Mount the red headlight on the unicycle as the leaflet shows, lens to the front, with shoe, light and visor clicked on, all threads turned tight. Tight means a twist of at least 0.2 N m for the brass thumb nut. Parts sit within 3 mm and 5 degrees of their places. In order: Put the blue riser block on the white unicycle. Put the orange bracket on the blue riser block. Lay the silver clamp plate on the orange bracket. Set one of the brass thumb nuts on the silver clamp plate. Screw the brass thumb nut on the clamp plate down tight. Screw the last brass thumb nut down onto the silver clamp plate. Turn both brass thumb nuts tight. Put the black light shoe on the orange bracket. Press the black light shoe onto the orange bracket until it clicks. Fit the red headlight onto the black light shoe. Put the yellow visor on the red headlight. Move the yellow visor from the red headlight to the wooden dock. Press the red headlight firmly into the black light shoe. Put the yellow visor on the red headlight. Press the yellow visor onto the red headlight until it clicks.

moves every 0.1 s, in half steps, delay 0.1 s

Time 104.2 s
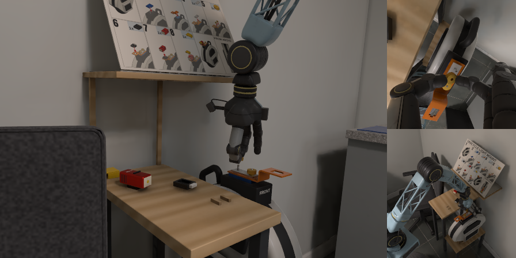C509 R533555449501599517541484590015t500479657i530603674m500518660r470595676e580394386

hold
hold
R500500500
R500500502502500498500
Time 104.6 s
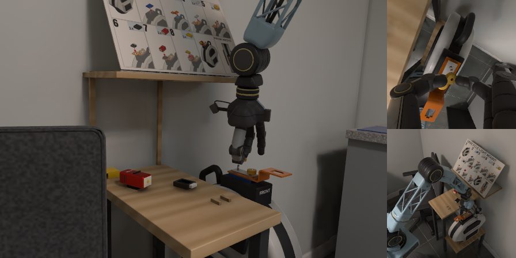C509 R534556450502599517543484589015t500479657i530603674m500518660r470595676e579394386

R500494500507502492500
R500486496513502485500
R498488494517500479500e438502442
R498496496520500477500e430512443
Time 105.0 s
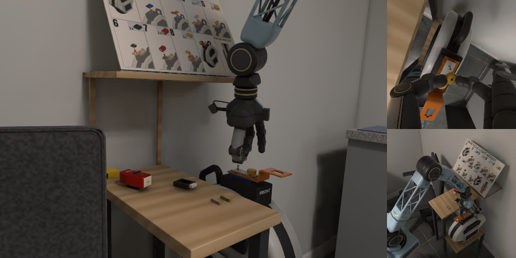C509 R535555450507598521543478588015t500479657i530603674m500518660r470595676e575394382

R496506500520500477500
R494510498517500479500
R496508496511500487500
Rt500504499m500489493
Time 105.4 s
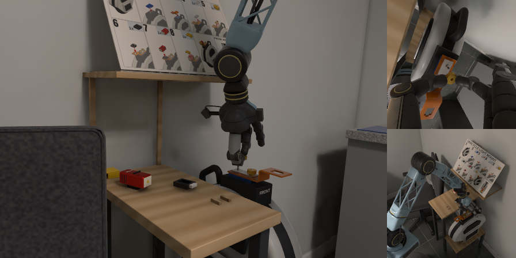C509 R535555450521592533538461584015t500479657i530603674m500518660r470595676e561398372

R504500500502500498500
hold
hold
R493504510498500498500
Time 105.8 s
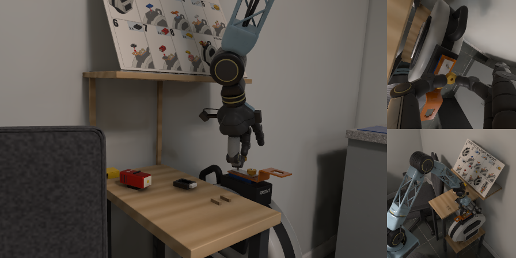C509 R535555450523591535537458583015t500479657i530603674m500518660r470595676e558399369

R487510515498500496500
R487514513
R492512505
R498510502
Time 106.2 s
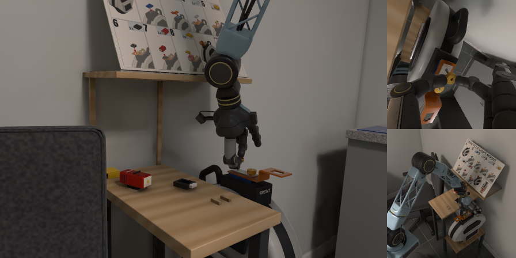C509 R533557452525590534536458583015t500479657i530603674m500518660r470595676e556402371

R500510500
R500510500
R500506500
R500504500
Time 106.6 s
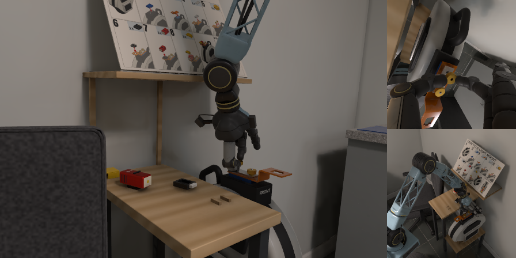C509 R533559452525590534536458583015t500479657i530603674m500518660r470595676e555403372

hold
hold
hold
R500504500
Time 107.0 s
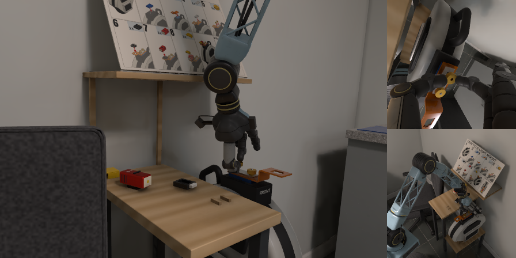C509 R533560452525590534536458583015t500479657i530603674m500518660r470595676e555403372

R500508500
R500510500
R500508500t500504500m500488493
hold
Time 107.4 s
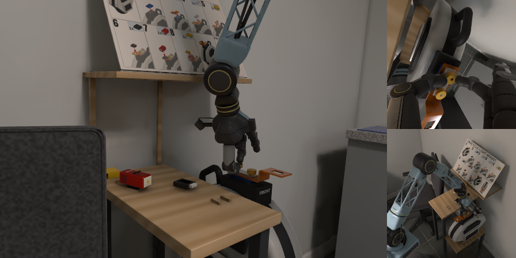C509 R532561452525590534536458583015t500479657i530603674m500518660r470595676e554404372

R500502500
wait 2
Rt500502500i500503498m500494497
R500500500t500500499i500501500m500499500
R500500500498502502500t500499500m500501500
R502498502496506506500
R504494504491516515500t500498500i500500501m500501499
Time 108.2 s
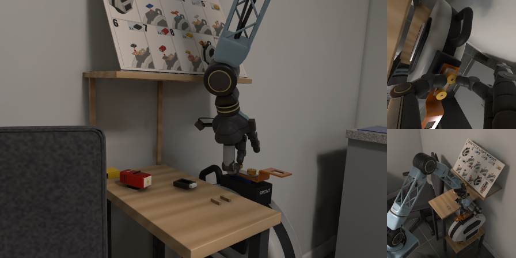C509 R532561452525591534537459583016t500479657i530602674m500518660r470595676e554404373

R508490507484526525500t500498500m500502500r500502499
R511488511482530531500t500494500i500504498m500506500r500506498
R513488511484530531500t500490501i500510493m500509500r500515492
R513488511486528533500t500488499i500512492m500511500r500517490
